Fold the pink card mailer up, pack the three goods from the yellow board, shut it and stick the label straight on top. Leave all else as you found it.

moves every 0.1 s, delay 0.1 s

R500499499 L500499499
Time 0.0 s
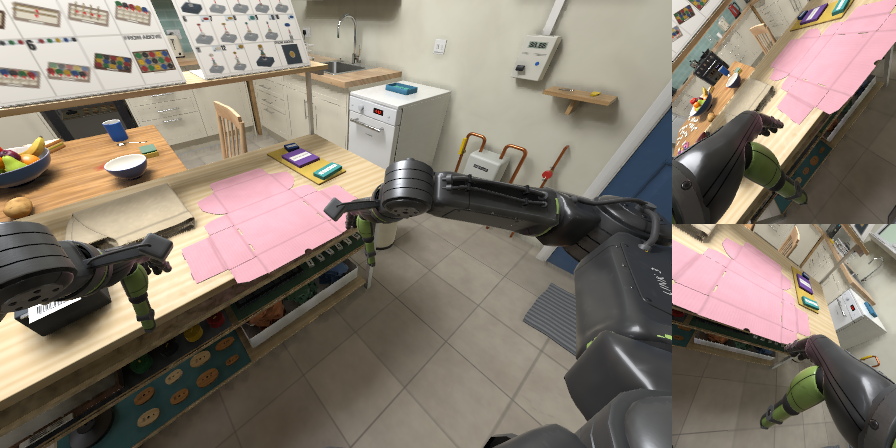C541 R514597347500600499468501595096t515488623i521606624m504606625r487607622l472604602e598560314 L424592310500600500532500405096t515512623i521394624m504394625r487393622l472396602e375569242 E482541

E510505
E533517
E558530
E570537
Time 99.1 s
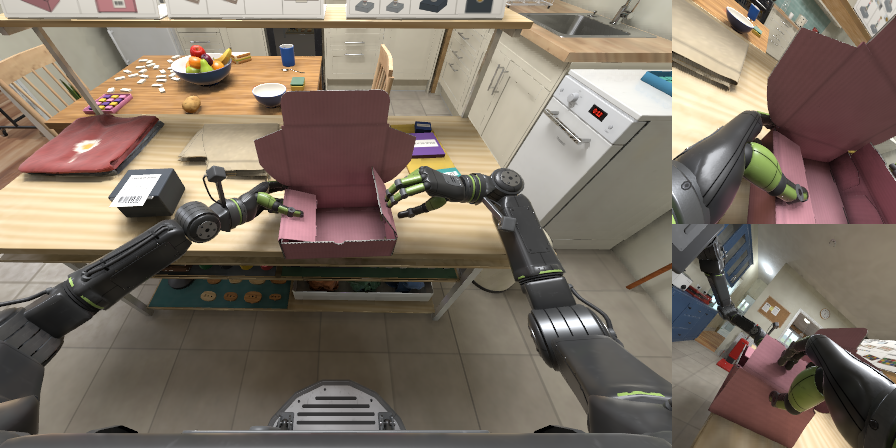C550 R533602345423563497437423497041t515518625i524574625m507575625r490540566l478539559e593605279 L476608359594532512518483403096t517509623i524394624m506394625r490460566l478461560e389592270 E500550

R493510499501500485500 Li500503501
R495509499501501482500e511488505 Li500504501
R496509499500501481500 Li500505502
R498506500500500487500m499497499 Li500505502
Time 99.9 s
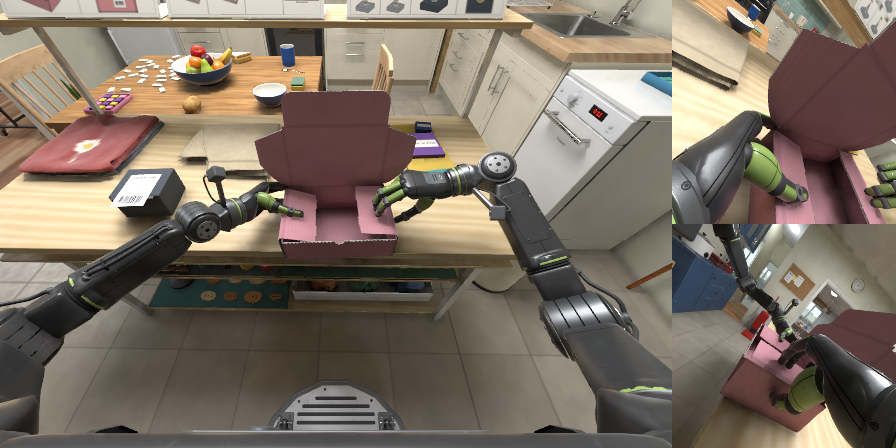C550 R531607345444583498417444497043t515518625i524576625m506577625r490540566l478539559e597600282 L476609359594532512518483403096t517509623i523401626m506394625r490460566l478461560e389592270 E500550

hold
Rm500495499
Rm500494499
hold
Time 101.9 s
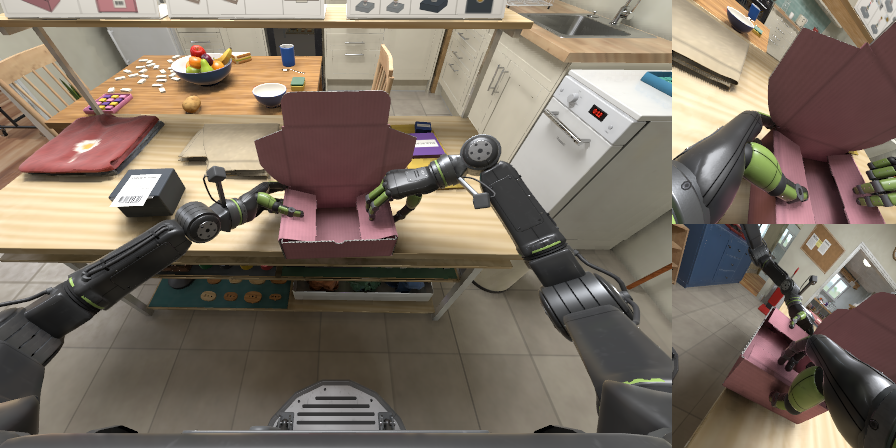C550 R528610346474597500404474497040t515518625i524575625m506572625r490540566l478539559e596592290 L476609359594532512518483403096t517509623i523401626m506394625r490460566l478461560e389592270 E500550

R496504499500500481500m500501501
R497503499500500486500m500501501
Rt501502499m500501500 Li500501500
Rm500501500
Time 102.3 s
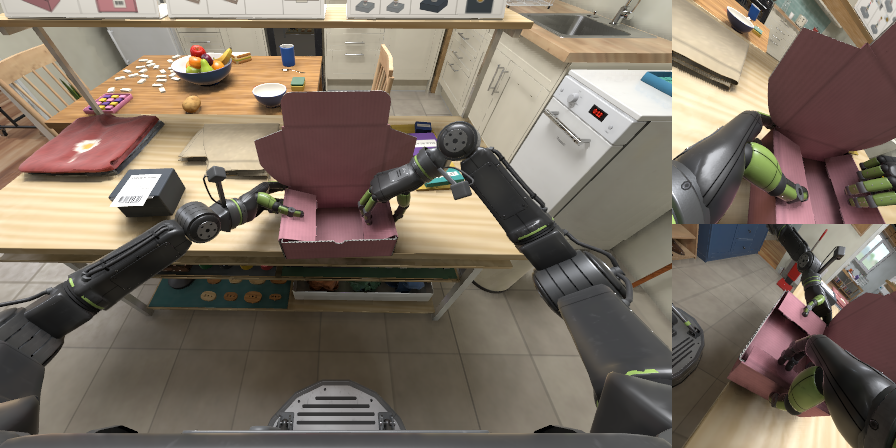C550 R527611346497600500400497497042t515517625i524575625m506574626r490540566l478539559e593588294 L476609359594532512518483403096t517509623i523402626m506394625r490460566l478461560e389592270 E500550

Li500499500
Rt500503500 Li500499500
R500501499500500498500t500504500i500498500m500498500 Li500501500
R500503499501501491500t501508499i499496499m500496499r500500499l501500499
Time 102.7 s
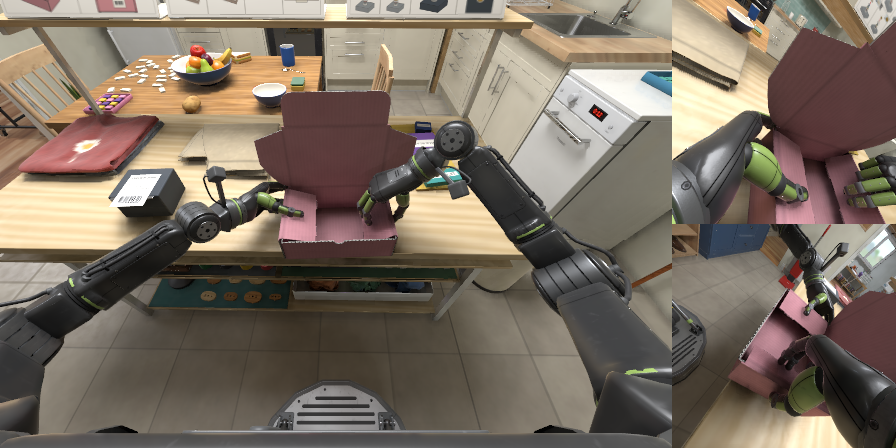C550 R527611346497600500400497497042t515517624i524575625m506575625r490540566l478539559e593588294 L476609359594532512518483403096t517509623i523402626m506394625r490460566l478461560e389592270 E500550

R499506499501500486500r500500498 Li500502501
R498506499500500484500t501507499m500496499l500500498 Li500503501
R498508499500500484500t500508499i500498500 Li501502501
R498509500501500484500t500509499i500498500r500500498 Li501501500
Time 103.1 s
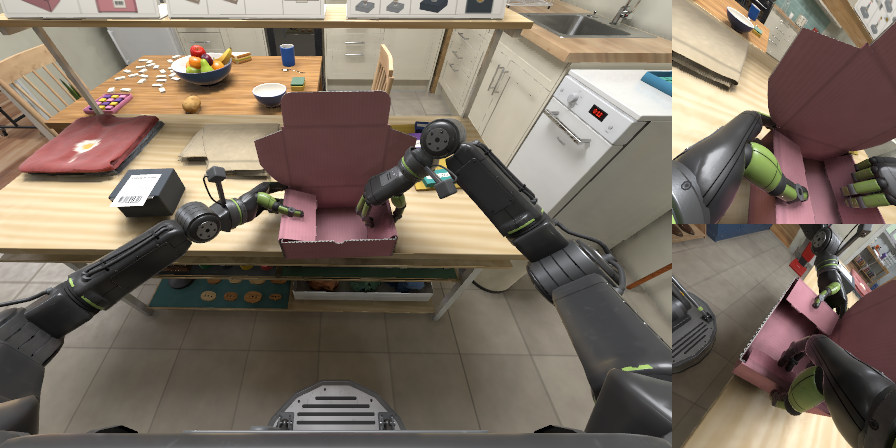C550 R528614346517599500401517497036t515520624i523571624m506571624r490540564l479539558e589585298 L476609359594532512518483403095t517509623i523404627m506394625r490460566l478461560e389592270 E500550

R498509500501500485500t501510499i500497500m500498500l500500499 Li501499500
R497508499500500486500t501511498i500497500m500497500
R497507499500500489500t501513498i500497500m500496500r500501499l501501499
R497505499500500494500i500497500r500501499l501501499 Li501500500
